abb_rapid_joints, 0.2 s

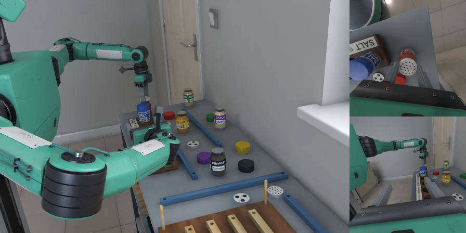R joints 87 41 -108 110 10 44 -115, 445 19 201, -37 93 -1, 93 37 -1, 84. L joints 85 98 -90 114 88 -85 4, 398 570 103, 0 1 -100, 21 98 1, 45. Torso joints 541. Base. Camera 585 -1003 639, -3 92 -38, 100 0 -9
T_ROB_R: MoveAbsJ [87.1,41.2,-107.9,109.9,9.5,44.2,-115.4], vmax, fine, tool0;
T_ROB_R: g_MoveTo 83.5;
T_ROB_L: MoveAbsJ [85.0,97.9,-90.0,113.8,88.0,-85.1,4.1], vmax, fine, tool0;
T_ROB_L: g_MoveTo 45.1;
Set_torso [541.4];
Set_base [0.0,0.0,0.0];

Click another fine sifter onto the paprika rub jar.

T_ROB_R: MoveAbsJ [87.1,41.2,-107.9,109.9,9.5,44.2,-115.3], vmax, fine, tool0;
T_ROB_L: MoveAbsJ [84.3,97.9,-90.6,113.7,87.7,-84.0,4.1], vmax, fine, tool0;
T_ROB_L: g_MoveTo 35.2;
Set_base [0.0,-0.1,0.0];
